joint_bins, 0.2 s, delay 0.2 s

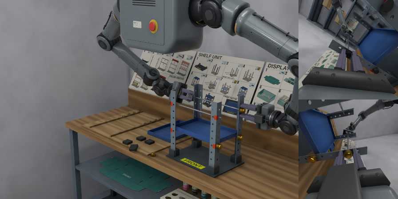R joints 16 69 -70 99 -19 62 -73, 263 -201 248, -4 100 0, -1 0 100, 31. L joints 15 61 -75 107 -8 43 137, 254 83 248, 3 -100 0, -40 -1 -92, 18. Torso joints 680. Base. Camera -996 -1154 754, 60 75 -28, 78 -63 -1

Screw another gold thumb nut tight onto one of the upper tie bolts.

128 128 128 128 128 128 128 57 128 128 128 128 128 128 128 0 128 128 128 128
